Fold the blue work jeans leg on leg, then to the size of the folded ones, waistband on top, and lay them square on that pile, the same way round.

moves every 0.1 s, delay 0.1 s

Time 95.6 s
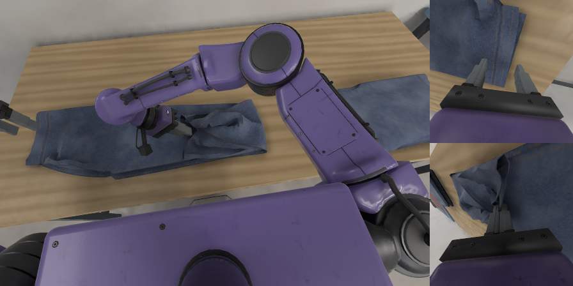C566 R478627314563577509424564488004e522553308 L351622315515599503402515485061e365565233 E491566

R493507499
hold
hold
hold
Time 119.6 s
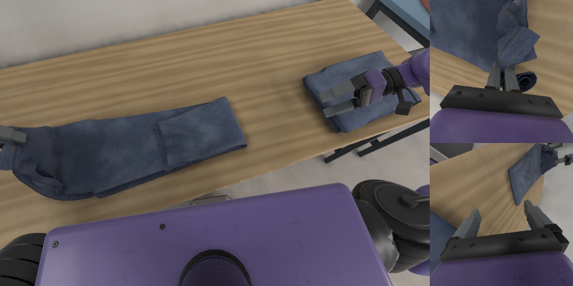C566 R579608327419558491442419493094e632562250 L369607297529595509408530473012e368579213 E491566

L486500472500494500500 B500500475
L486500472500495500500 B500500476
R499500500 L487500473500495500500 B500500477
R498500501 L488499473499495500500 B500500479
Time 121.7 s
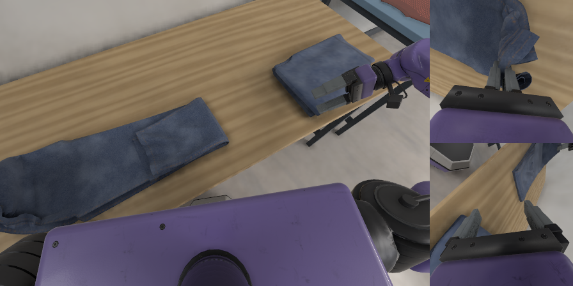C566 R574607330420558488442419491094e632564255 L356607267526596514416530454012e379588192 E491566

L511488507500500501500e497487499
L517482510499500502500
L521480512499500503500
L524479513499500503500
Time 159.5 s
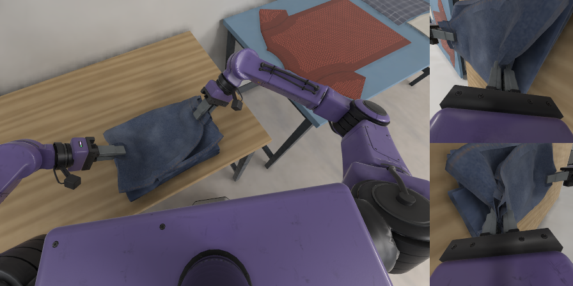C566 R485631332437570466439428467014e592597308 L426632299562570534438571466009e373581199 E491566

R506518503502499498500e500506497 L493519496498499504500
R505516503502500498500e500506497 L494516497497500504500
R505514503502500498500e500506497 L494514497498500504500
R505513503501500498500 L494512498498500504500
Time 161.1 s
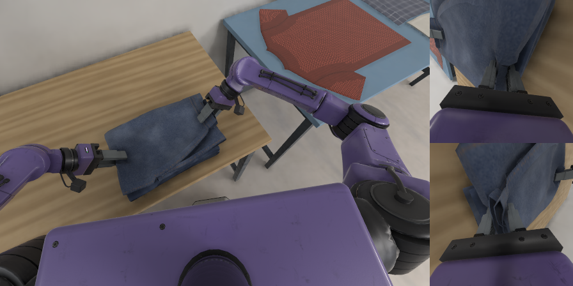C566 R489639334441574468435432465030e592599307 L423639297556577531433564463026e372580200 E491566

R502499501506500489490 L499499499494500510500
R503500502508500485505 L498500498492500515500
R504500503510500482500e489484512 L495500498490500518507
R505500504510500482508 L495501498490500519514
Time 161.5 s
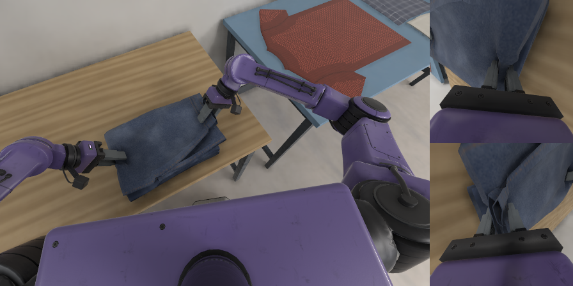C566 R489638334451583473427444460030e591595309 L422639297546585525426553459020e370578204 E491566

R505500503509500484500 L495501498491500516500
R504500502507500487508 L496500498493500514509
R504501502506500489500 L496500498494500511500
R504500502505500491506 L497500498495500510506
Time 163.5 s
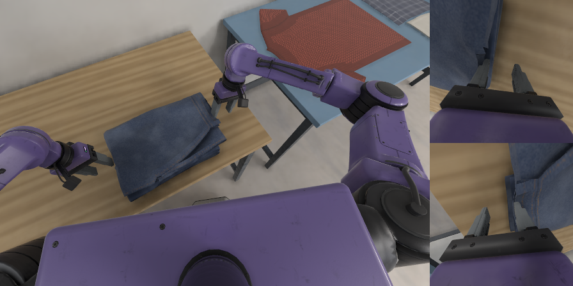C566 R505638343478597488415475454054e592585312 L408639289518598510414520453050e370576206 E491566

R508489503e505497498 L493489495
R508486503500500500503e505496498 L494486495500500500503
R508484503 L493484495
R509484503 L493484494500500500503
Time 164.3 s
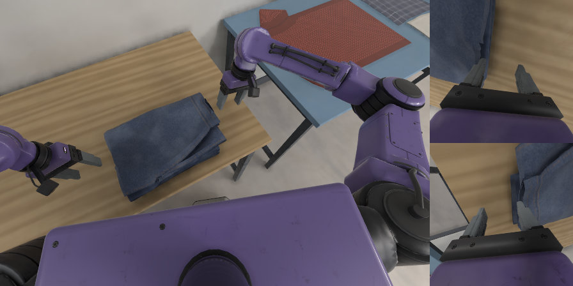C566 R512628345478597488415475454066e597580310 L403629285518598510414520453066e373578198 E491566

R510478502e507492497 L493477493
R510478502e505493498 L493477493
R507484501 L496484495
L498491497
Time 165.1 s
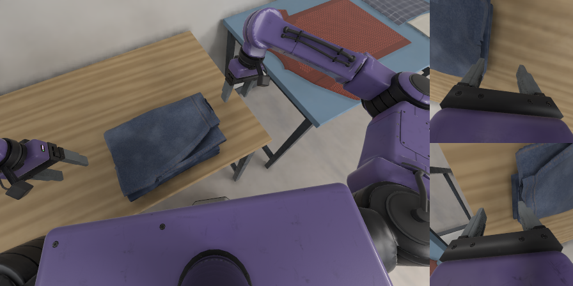C566 R515620346478597488415475454070e599577310 L400620282518598510414520453071e374578196 E491566

R506493498 L496494496
R512487496501500499505 L491487492500500500506
R518480494 L485480487
R523476492501500498506 L482475484500500500506
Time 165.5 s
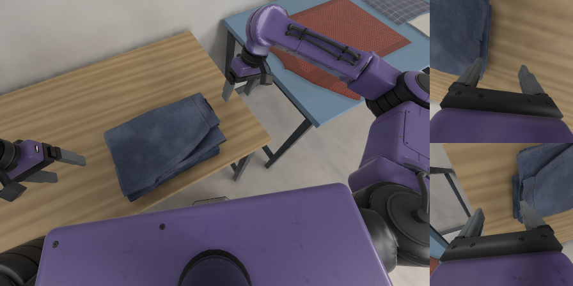C566 R518617345479597489415476454079e601574308 L398617280518598510414520453080e376578193 E491566

R526472491 L480472482
R527470491500500498505 L479471481500500500505
R527470491500500498500e517488487 L479471481
R525472491501499498504 L479472482499500500504e506497490
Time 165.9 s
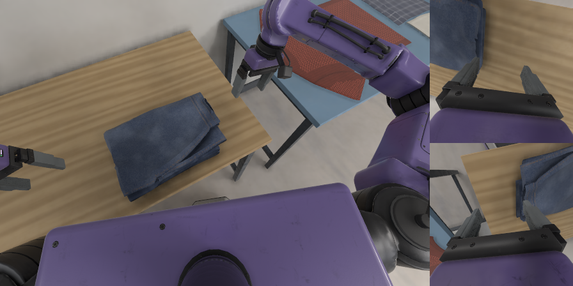C566 R527607342481598490414478453090e607569304 L391607274518598510414520453091e379578188 E491566

R523475492 L481475484
R519480493500500498500 L484479487
R512486496 L490486492
R506493498
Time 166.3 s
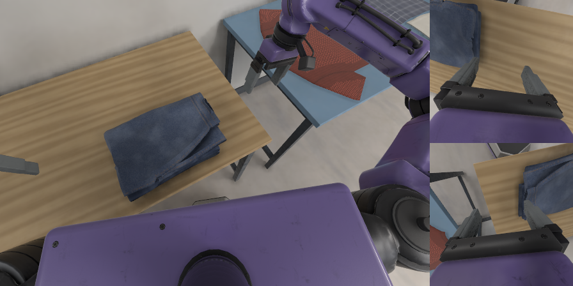C566 R533600340482598491414480453094e611567300 L385600270518598510414520453094e380577186 E491566

hold
hold
hold
hold
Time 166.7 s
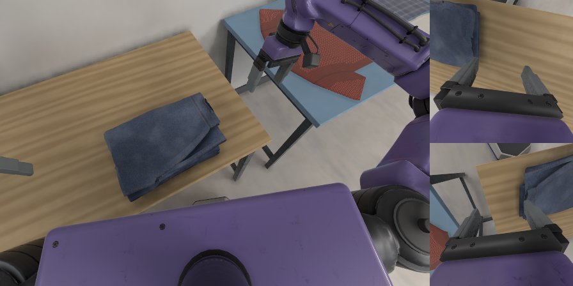C566 R534599340483598490414480453094e611566300 L385599269518598509414520453094e380576186 E491566

hold
hold
hold
hold
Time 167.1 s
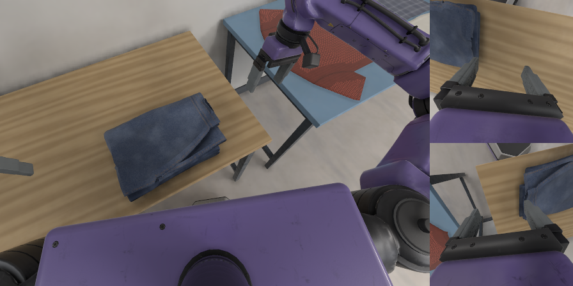C566 R534599340483598490414480453094e611566300 L385599269518598509414520453094e380576186 E491566

hold
hold
hold
hold
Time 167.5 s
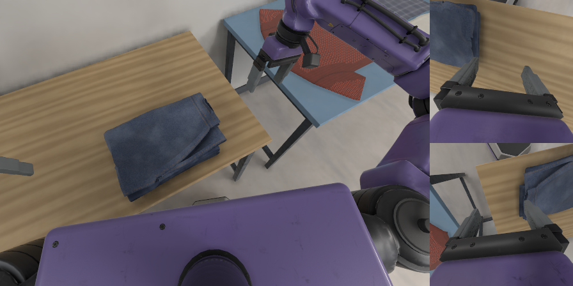C566 R534599340483598490414480453094e611566300 L385599269518598509414520453094e380576186 E491566

done
